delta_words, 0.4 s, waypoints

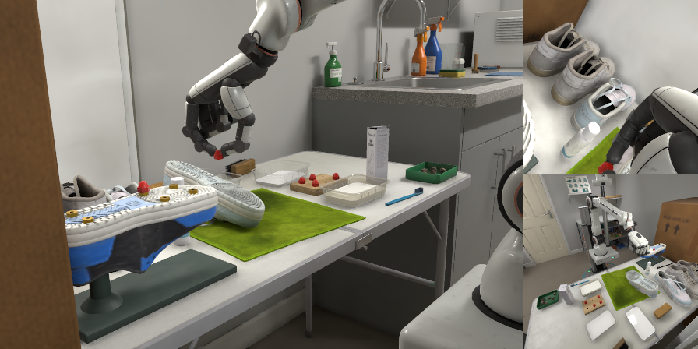R -84 198 932, 1 100 2, -89 0 45, 2, tips 24 50 155, 26 81 157, 9 64 89, -14 61 79, -31 59 72. Base. Camera 1072, -1 24 97, 100 3 0

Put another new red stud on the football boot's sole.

R left 57 up 10 near 100 tipnear 1 ccw 14 close 2t501507497i501494497m500499501r500500500l501500500 B500500500
